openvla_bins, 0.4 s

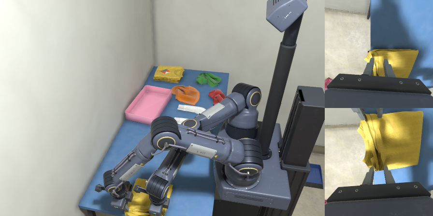R -16 438 1233, 1 65 76, 26 -74 62, 28. L -153 423 1262, 17 64 75, 25 -76 60, 28. Base. Camera 1159, -3 -80 -60

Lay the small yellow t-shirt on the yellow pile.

129 102 117 113 127 132 87 127 107 110 114 127 131 86 128 128 128
